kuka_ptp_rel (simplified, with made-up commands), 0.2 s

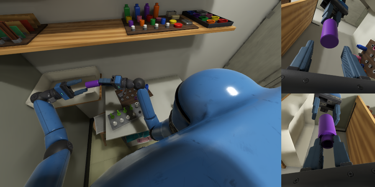R joints 10 6 131 63 -69 35, 547 -113 1231, 69 72 -2, -20 23 95, 24. L joints -1 43 66 97 -103 33, 608 -8 1218, -26 -96 4, -23 2 -97, 58. Torso joints 720. Base. Head -38 52. Camera 89 -46 1638, 48 -38 -79, -62 -78 0

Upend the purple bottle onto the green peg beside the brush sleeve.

R: GRIP(16.3)
L: PTP_REL {A1 -1.51, A2 -1.44, A3 2.41, A4 0.12, A5 1.71, A6 1.09}
